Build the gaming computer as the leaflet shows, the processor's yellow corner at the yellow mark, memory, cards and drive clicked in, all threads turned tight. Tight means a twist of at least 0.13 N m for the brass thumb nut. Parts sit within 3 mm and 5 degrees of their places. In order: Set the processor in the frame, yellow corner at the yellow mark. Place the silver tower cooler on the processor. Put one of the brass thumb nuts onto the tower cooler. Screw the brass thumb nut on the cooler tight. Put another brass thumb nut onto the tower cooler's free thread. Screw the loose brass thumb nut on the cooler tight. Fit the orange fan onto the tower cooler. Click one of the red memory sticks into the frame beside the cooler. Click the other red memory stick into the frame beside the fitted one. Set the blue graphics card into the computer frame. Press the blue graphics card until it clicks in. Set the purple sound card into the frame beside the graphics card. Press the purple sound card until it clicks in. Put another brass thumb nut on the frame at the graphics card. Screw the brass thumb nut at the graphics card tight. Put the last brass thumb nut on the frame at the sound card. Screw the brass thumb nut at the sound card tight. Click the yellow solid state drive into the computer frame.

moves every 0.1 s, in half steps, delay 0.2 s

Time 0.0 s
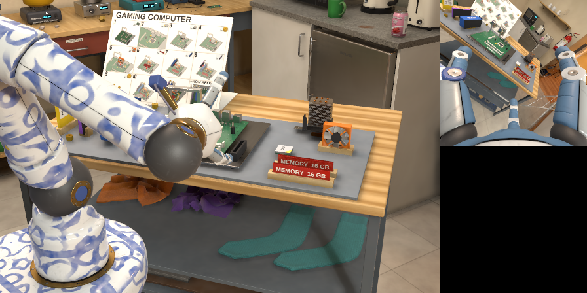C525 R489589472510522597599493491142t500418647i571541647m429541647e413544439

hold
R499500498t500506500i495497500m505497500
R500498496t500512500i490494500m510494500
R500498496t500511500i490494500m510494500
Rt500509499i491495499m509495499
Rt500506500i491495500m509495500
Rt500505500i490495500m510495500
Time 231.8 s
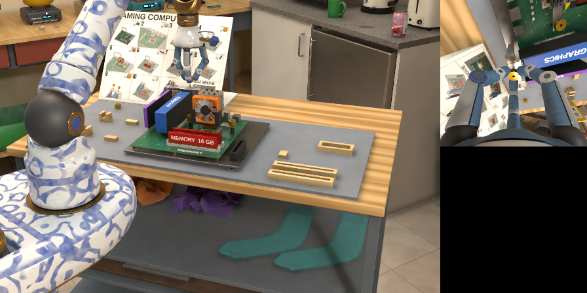C525 R473623634499600501409499459015t500485646i513507646m486508646e443545559

R498506501
R498510501
R500510500
R500510500
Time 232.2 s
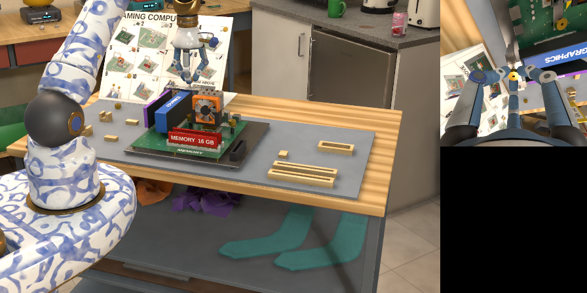C525 R473623634499600501409499459015t500485646i513507646m486508646e443545560

R500508500
R500508500
R500508500
hold
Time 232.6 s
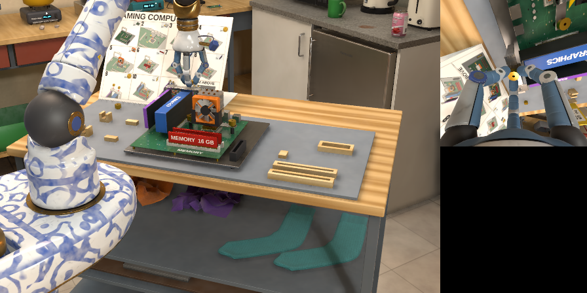C525 R473626634499600500409499459014t500485646i513507646m487508646e443545560

hold
R500502500500548500500t500510496i489492494m510493495
R500502500500596500500t500510495i488492493m511493494
R500502500500618500500t500511495m511492494
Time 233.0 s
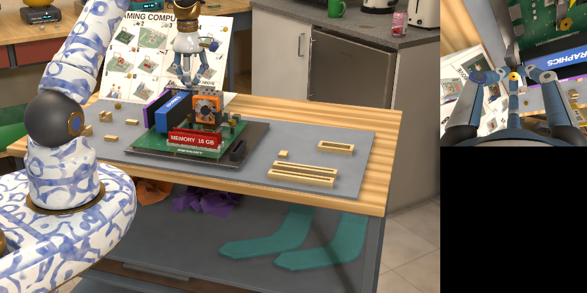C525 R473626634499600501404499471014t500485646i514507646m487508646e443545560

R500502500500622500500e473504514
R500502500498622501500
R498500501498622501500
R498500501500622500500
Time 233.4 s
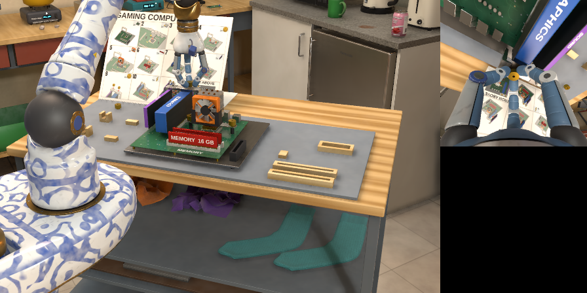C525 R473627634499600500415499553014t500485646i514507646m487508646e438546563

R499502498500620500500
R499502498500618500500
R498500501498620501500
R498500501498622501500e476508515
